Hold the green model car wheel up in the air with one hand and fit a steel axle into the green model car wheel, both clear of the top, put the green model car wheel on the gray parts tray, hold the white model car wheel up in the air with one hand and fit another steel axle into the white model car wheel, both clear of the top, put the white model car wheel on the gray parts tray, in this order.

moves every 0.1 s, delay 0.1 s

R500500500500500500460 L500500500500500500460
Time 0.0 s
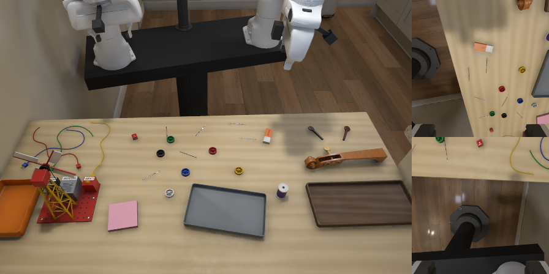C548 R432615455511599491401510492080e385533567 L554613425489599491491490401080e567536547

R501501499501504499500 L499502500500504500460
R502503497501510498500 L497506499499510499460
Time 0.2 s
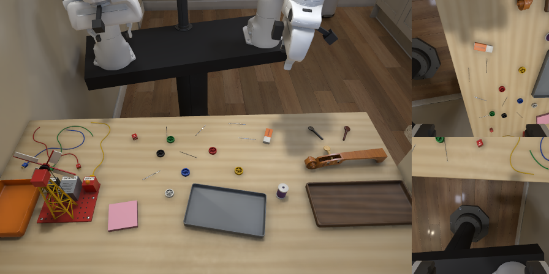C548 R432615455511599491401510492080e385533567 L554613425489599491491490401080e567536547

R504507493503520495500 L494512498498521497500
R506511490505532492500 L490518498497533496460
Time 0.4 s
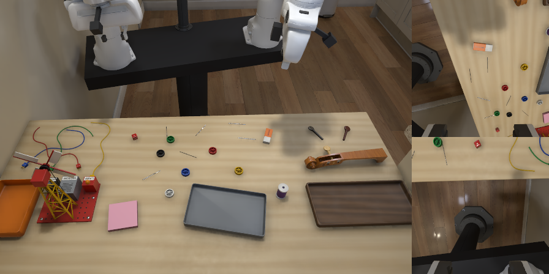C548 R432616454512599491401512503041e386533567 L553614425489599491480489403048e567536546

R507514487506540491500 L488522497497541495500
R507514487508542490500 L489524497497544495500
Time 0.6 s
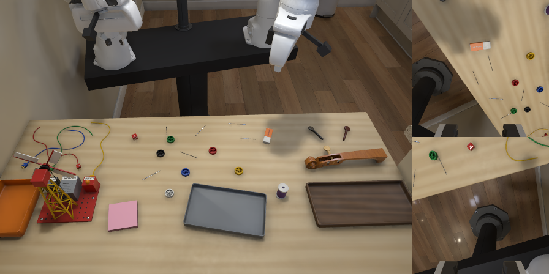C548 R434619451516598492407518531040e388531564 L551619424490599492452488413040e566537544

R507514487509542490500 L488523496497544496500
R508514487510542490500 L488524496498544496500
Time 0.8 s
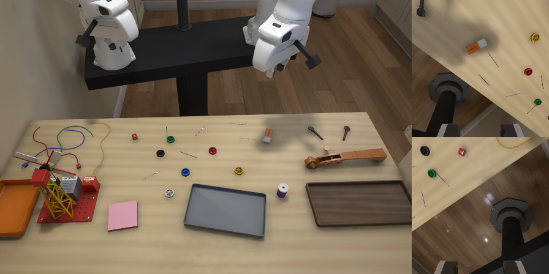C548 R435622448521598492423521561040e391530559 L548624423491599493425489435025e566539542

R508514487511542490500 L487524497498545495500
R507514486512542490500 L487523496498545496500
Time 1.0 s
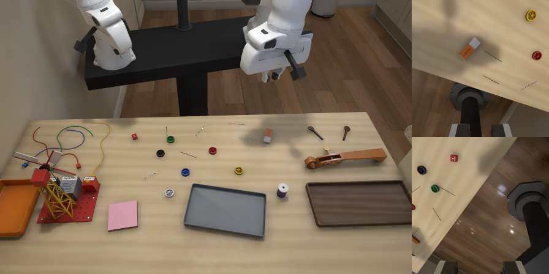C548 R437625445525596493449519584040e393529555 L546629422493600495407491464019e566541539

R508514486513542491500 L487524497498544497500
R508514486514542491500 L488524497498544497500
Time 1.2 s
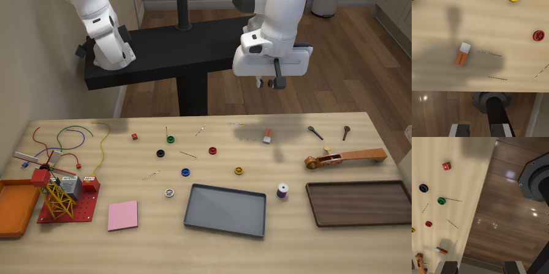C548 R439628442530595494480513597040e396528550 L543634421494600496400494499019e565543536

R508515487515541490500 L488524497498545497500
R508514487515540490500 L487523496499545497500
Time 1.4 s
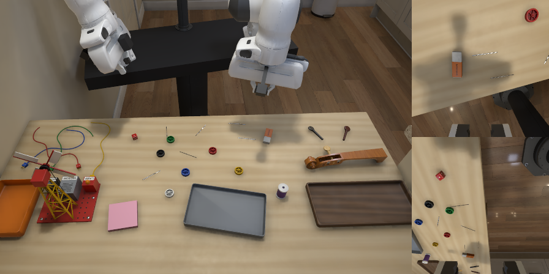C548 R441631439534594494514501599040e397527544 L540640421495600497406497533019e565545533

R508514487517540491500 L488524496499544497500
R507514486518540491500 L488524497500544498500
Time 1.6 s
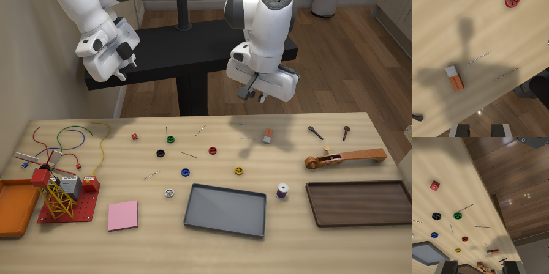C548 R443634437539592494543487589040e399527539 L537645420497600498423499564019e566548529

R507514487519539491500 L488524497500545498500
R508514487519539491500 L488524497500545498500
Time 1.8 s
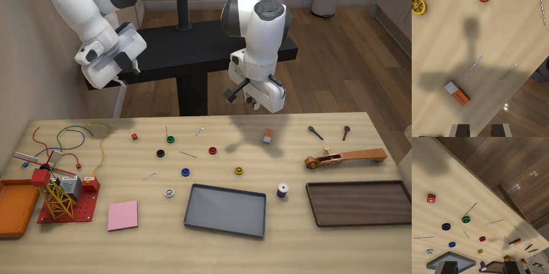C548 R445638434543590495567472569040e400528533 L534650419498600499449500586019e566551526

R508514487520539491500 L489524497500540498500
R508514486522538491500 L490524498500532499500
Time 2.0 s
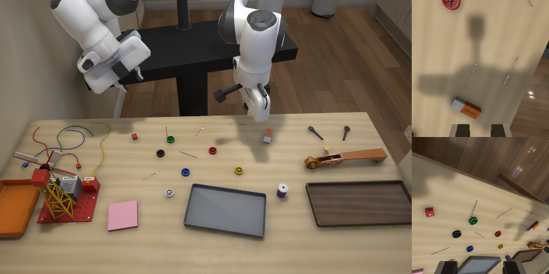C548 R447641431547588495582458540040e401528528 L532655418499600499481500598019e567554523

R507514486523537491500 L494520498500521500500
R508514487523537491500 L498513499500510500500
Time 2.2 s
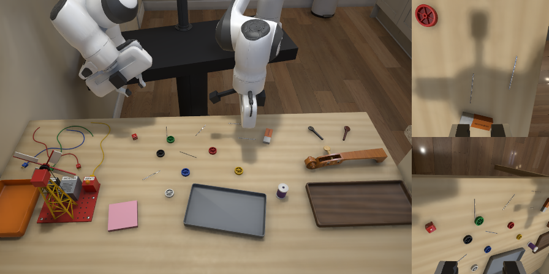C548 R448644428551586496586449507040e402529522 L530661418500600500504500600019e567558520

R508514487524536492500 L499507500
R508513487525535492500
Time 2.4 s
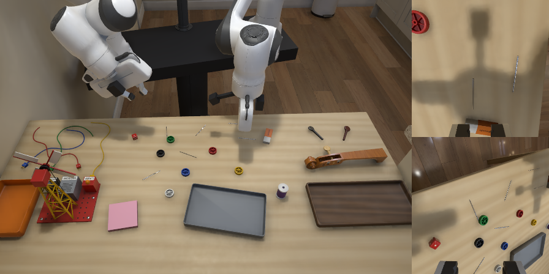C548 R450647425555583497579446473040e403531516 L530663417500600500509500600019e567560518

R507514487526535492500 L500501500
R507514487527535491500 L501500500500500500500
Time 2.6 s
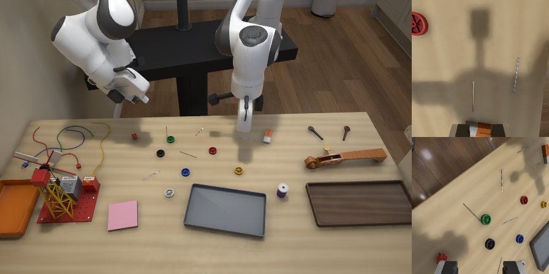C548 R452650422559581498565451442040e404533511 L530663418500600500509500600019e567560518

R508514486528534492500
R507514486529533492500 L500500500
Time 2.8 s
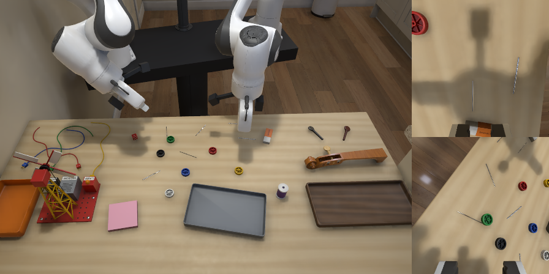C548 R454653419563578498543463417040e405535506 L530663418500600500509500600019e567560518

R507514488526529493500e498511478
R505516490521524494500
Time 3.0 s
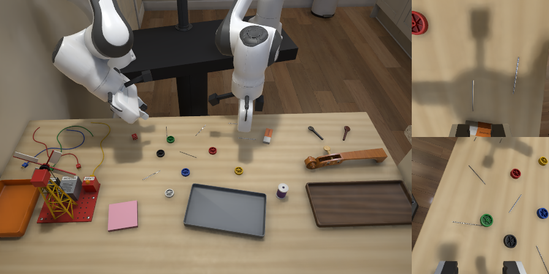C548 R456656416566575499519482403040e405537501 L530663418500600500509500600019e567560518

R503515494514516496500
R501512497506507498500
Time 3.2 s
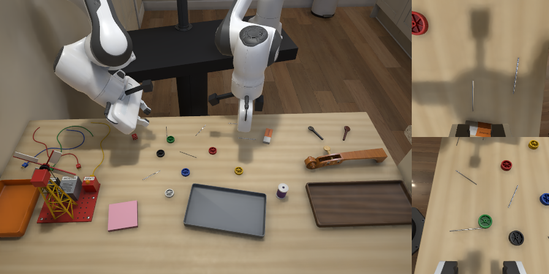C548 R457660414569573499502497400040e405540497 L530663418500600500509500600019e567560518

R500506499501502499500
hold
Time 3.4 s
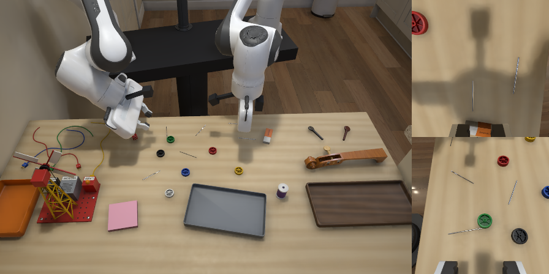C548 R457662414569572499499500400040e405541494 L530663418500600500509500600019e567560518

R500500500
hold
hold
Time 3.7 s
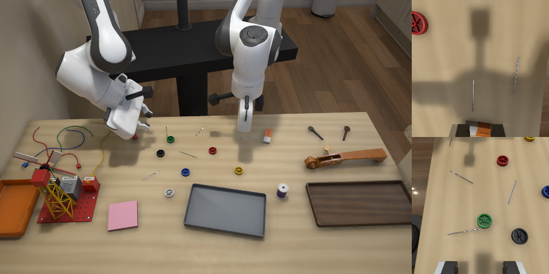C548 R457662414570572499498500400040e405542494 L530663418500600500509500600019e567560518

R501501500 L500502500
R503504499 L501505499
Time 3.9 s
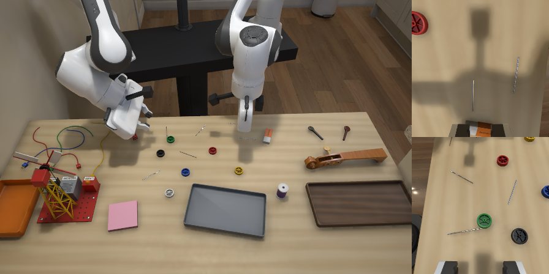C548 R457662414570572499498500400040e405542494 L530663418500600500509500600019e567560518

R507508499 L502511498
R511512499501500501500 L503516497500501500500
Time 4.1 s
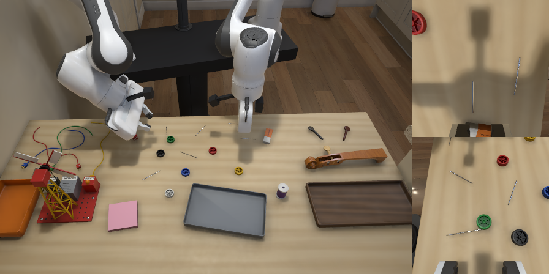C548 R458664414570572499499500400040e406542493 L530665417500600500509500600019e567560518

R514515498 L503520497
R516516498 L503522496500501500500
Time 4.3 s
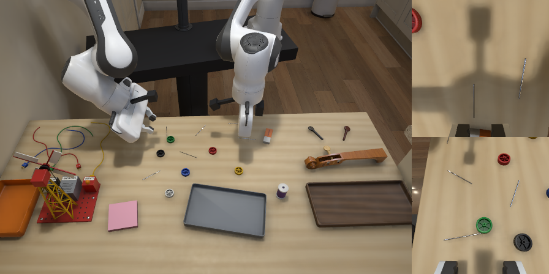C548 R461666413569572499499501400040e407544491 L531669417500600500510500600019e567562516

R515517498 L503522496500501500500
R515517498 L503522497
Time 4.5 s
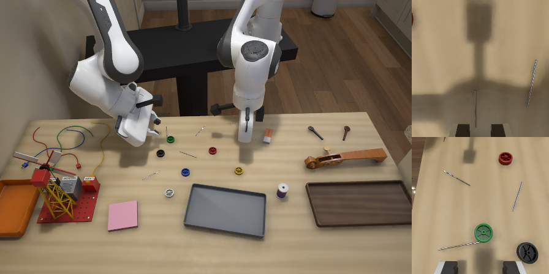C548 R463669413569573500499501400040e408546488 L531672416500600500510500599019e567565514

R514517497 L504519497499501500500
R514516498500500501500 L503515498
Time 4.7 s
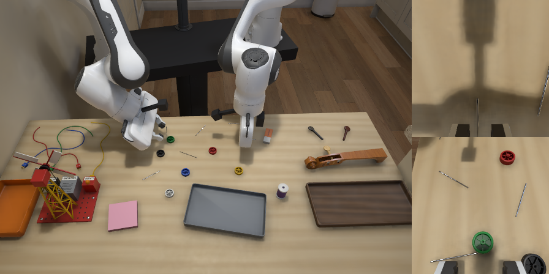C548 R467674413569573500499501400040e410549486 L532678415500600500511500599019e567568513

R512513498 L502509498
R510510499 L500505499
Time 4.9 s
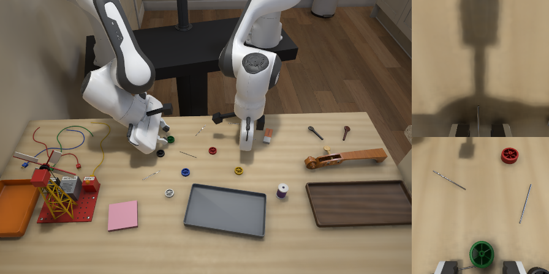C548 R470677412568573500499501400040e411551483 L533681415500600500512500599019e567570511

R506507499 L500503499
R504504500 L500501500
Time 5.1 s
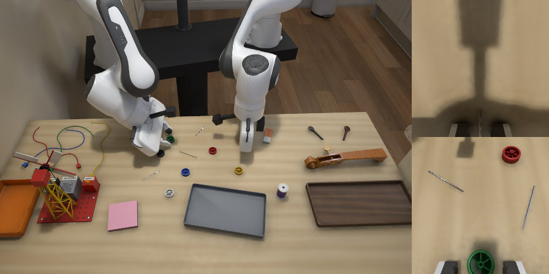C548 R472679412568573500499501400040e412553482 L533682414500600500512500599019e567571511

hold
R501501500
